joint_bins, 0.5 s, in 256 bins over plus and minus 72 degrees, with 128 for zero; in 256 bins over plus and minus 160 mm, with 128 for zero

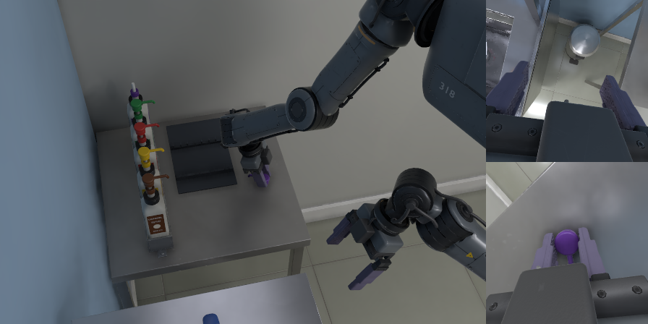R joints 24 8 92 40 57 -47 99, 167 -496 779, -18 23 -95, 79 61 0, 30. L joints 12 19 -57 131 -1 -100 45, 350 -3 1184, 47 -15 -87, -30 -96 0, 94. Torso joints 687. Base. Camera 864 371 2243, -36 -51 -78, -81 58 0

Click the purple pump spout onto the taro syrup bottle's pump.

129 126 126 134 133 124 122 0 128 128 128 128 128 128 128 255 128 128 128 128
